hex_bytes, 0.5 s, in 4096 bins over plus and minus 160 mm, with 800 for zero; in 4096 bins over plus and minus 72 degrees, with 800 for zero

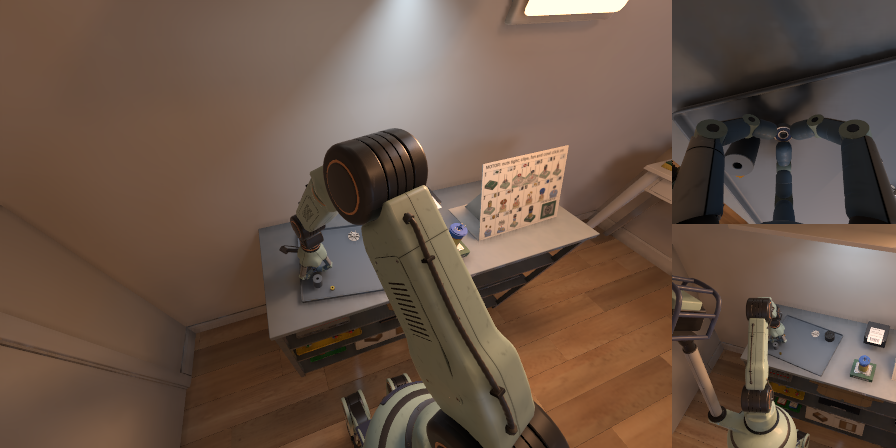R -77 701 410, 0 100 1, 56 -1 83, 16, tips 0 -17 132, 14 8 132, -13 7 132. Base. Camera 1515, 0 74 67, 100 0 0

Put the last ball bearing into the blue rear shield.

801801770800800800FDC8007F380F80C80B80D7F380B810800800800
